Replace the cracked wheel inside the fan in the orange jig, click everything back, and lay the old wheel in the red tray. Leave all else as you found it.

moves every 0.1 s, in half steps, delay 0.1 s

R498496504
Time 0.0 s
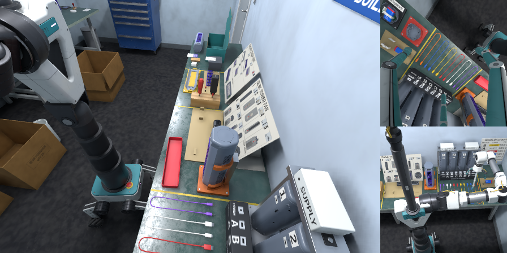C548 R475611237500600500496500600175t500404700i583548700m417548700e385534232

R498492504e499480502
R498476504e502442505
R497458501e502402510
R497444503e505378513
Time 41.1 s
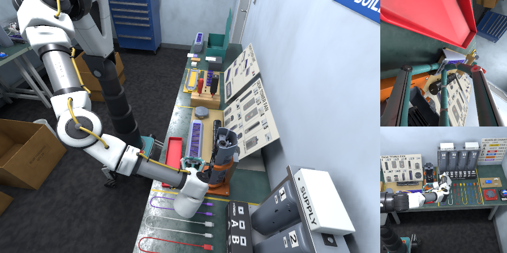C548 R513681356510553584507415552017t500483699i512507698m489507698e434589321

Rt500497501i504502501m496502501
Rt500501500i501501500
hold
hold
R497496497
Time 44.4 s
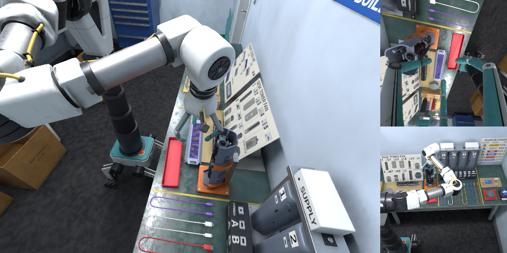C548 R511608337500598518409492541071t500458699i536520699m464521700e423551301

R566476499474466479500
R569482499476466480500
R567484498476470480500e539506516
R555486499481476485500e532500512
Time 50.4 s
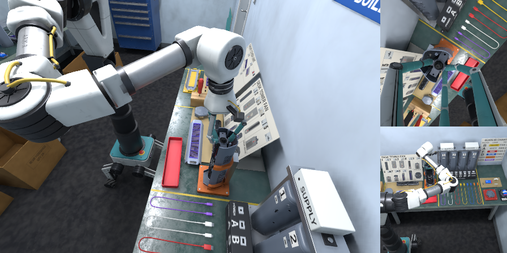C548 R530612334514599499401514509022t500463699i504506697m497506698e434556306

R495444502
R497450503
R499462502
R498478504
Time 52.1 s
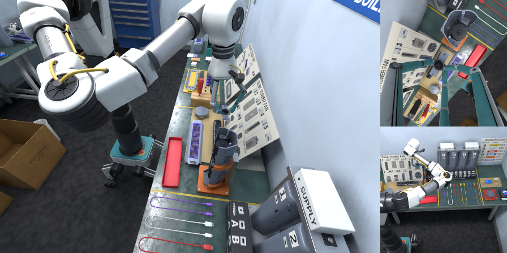C548 R533605363514599499401514509022t500462699i504506697m496506698e450558315

R516578604
R517582602502502501500
R517586602501502503500
R517586602
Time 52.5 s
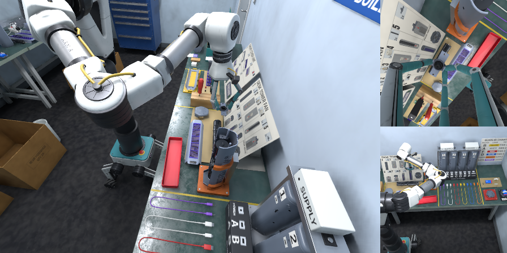C548 R536617380513599500401513510022t500462699i504506697m496506698e458565323

R517586602502502501500
R517584602502502501500
R517584602502502501500
R517584602502502501500
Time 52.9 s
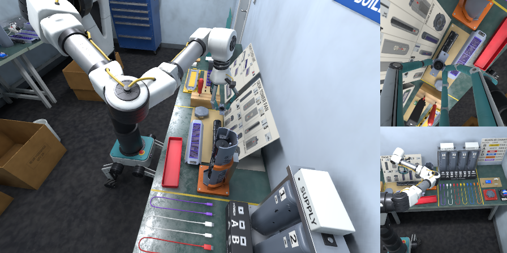C548 R540632397511599500401511511022t500462699i504506697m496506698e465573335

R517586602
R517584602502502501500
R515586601
R518584601502502501500t500524495i477484488m525481486
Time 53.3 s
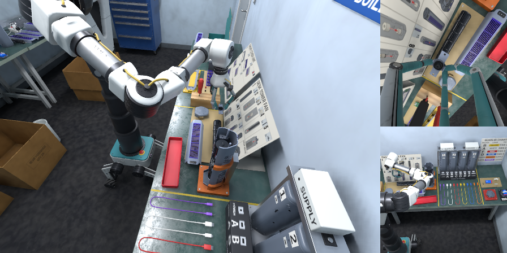C548 R543646413510600501401510512022t500462699i504506697m496506698e471580348

R517586598t500523495i479485489m523482487
R516586591t500526494i476483486m526480484
R511588577500502500500t500529493i472481484m529479482
R508586563t500530492i471480482m531478480
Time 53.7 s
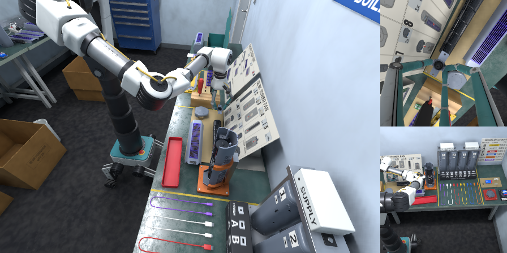C548 R546661429509600502401508513022t500463699i504506697m497506698e475586363

R505584546
R503580532i471480483m531478481
R500570520
R499558513t500522495i479485489m522483487
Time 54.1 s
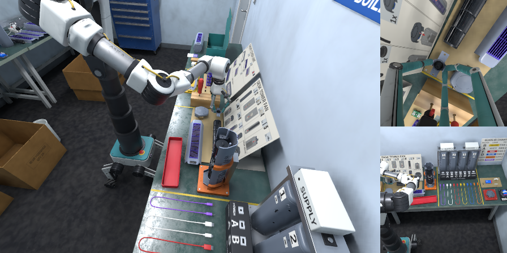C548 R548675438508600501401508514021t500463698i504506697m497506698e475591374

R499542506t500520496i481486490m520484489
R498530504
R498520504501500498500t500521496
R497512503
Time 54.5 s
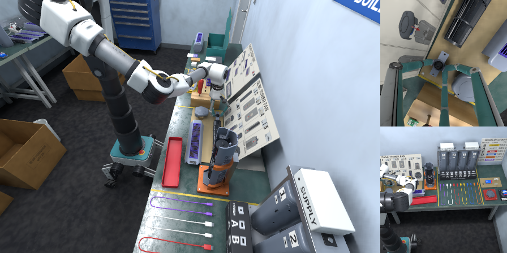C548 R548684439508600502401508514022t500462699i504506697m497506698e474594378

R497506501
Rt500516497i486489493m516488492
Rt500505499i495496498m506496498
Rt500499500i501500500m499500500
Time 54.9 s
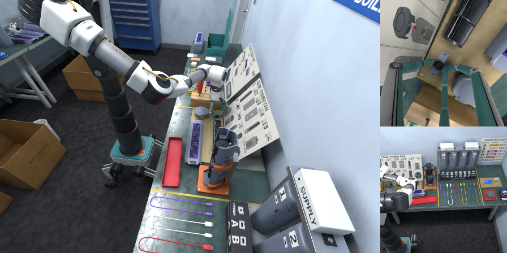C548 R548686440509600502401509514022t500462699i504506697m497506698e474595378

R499498502t500499500i501501500m499501500
R499498502t500499500i501501500m498501500
Rt500499500i501501500m498501500
Rt500495500i506503500m492503500
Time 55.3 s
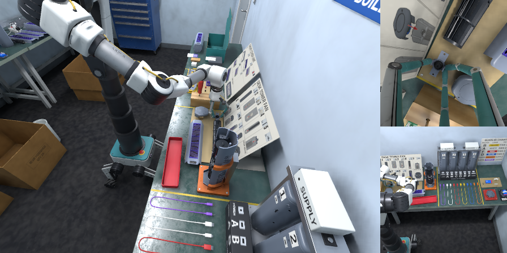C548 R548686439509600502401509514026t500460699i507507698m496507698e474595378

Rt500488500i518509501m479509501
Ri525512502m472512501
Rt500494501i524511502m475512501
Rt500501500i520509501
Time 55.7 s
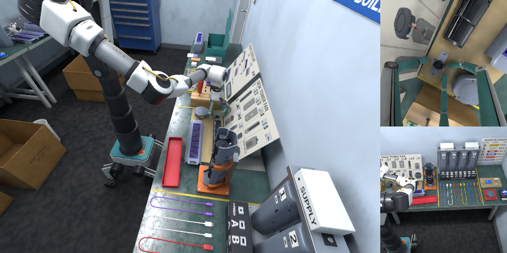C548 R548686440509600502401509514056t500449699i520513698m477515699e474595379

Rt500504500i516508501m497502500
Rt500504500i513507501m501499500
Rt500504500m502498500
Rt500504501i507504502
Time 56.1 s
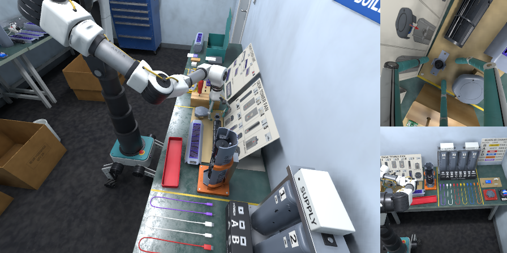C548 R548685440509600502401509514075t500451699i537521698m464521699e474594379

Rt500505500
Rt500505500i504502502
Rt500504500
Rt500504500i503502502
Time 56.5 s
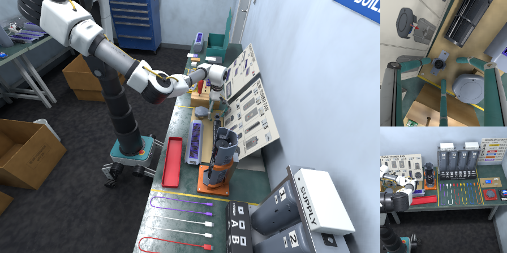C548 R548685440509600502401509514072t500457699i538521699m465520699e474594379

Ri502502502
Ri502501502
Ri501501501
Ri501501501
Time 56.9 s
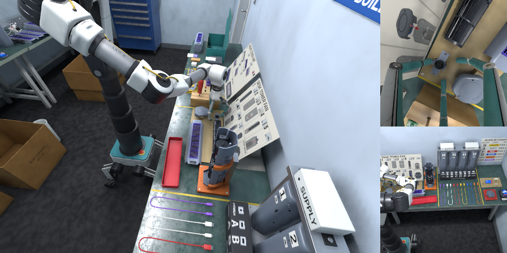C548 R548685440509600502401509514069t500461699i537521700m465520699e474594379

R498504499i500500501
hold
R500502500i499500501
hold
R502500501i499499501
hold
R501498503i498497500
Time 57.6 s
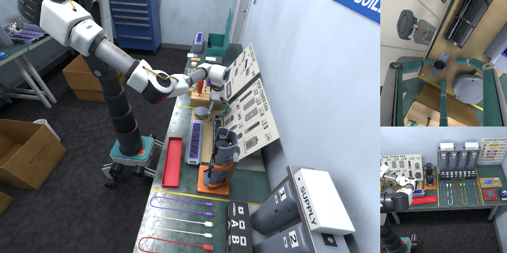C548 R548685439509600502401508514069t500461699i536522700m465520699e474594379

R501498503
Ri498497500
Ri499498500
hold
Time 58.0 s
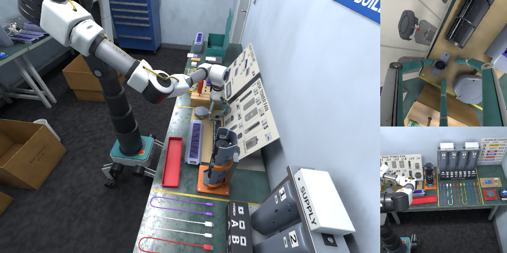C548 R549685440509600502401509514066t500461699i534519700m465520699e474594379

Ri500500499
Ri500501499
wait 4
R498498499
hold
hold
hold
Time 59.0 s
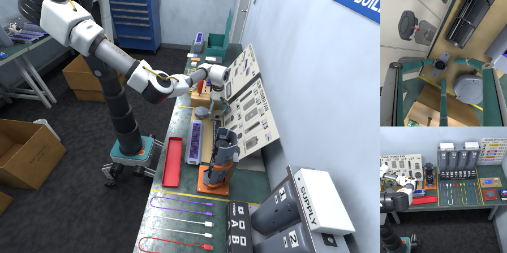C548 R549685439509600502401509514066t500461699i534519699m465520699e474594379

R499488502
R499476502
R499456502
R496438498498498499500t500502500i498499500m502499500
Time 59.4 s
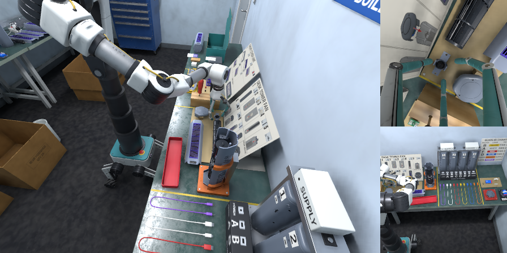C548 R549683439509600502401509514066t500461699i534519699m465520699e474594378

R491428491495496498500t500504499i494497499m505497499
R483428479490492493500t500514497i482490496m518490496
R470438460483486488500t500503500i496498500m504498500
R460448444477482483500t500497501i505503501m496502501
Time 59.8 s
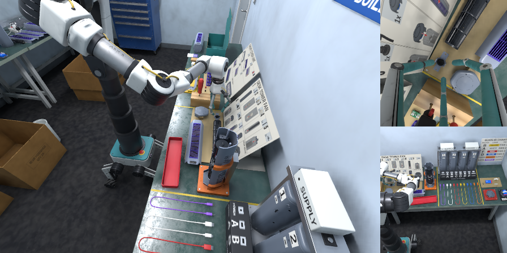C548 R548672437512599499401512511043t500470697i523513697m476514697e475591373

R452454432472478480500
R448458426470476480500m495503501
R447460423468474479500
R445462422468474479500
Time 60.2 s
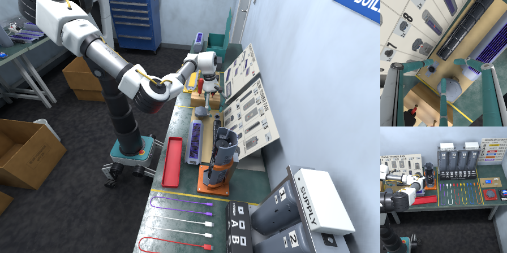C548 R542665426522597488402522498060t500464699i532518699m468518699e472589361

R445464422468474479500
R445464422468474479500
R445464422469474477500
R446464420467474476500
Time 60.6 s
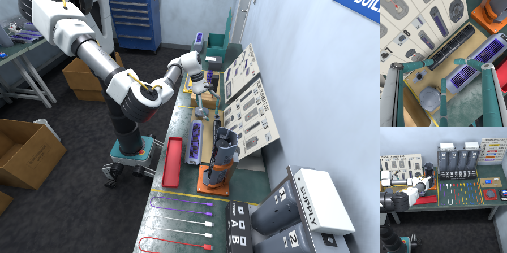C548 R533658410539588474409533476061t500464699i532518699m468518699e467586348

R444464420467474476500
R446464420466474478500
R446464420468474479500
R447464419469474477500
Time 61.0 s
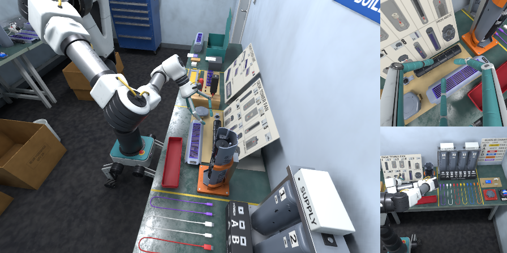C548 R525651396555576466419539456061t500464699i532518699m468518699e460583336

R447466419469474477500
R448470417467474476500
R452476417467474476500
R458484415467474476500
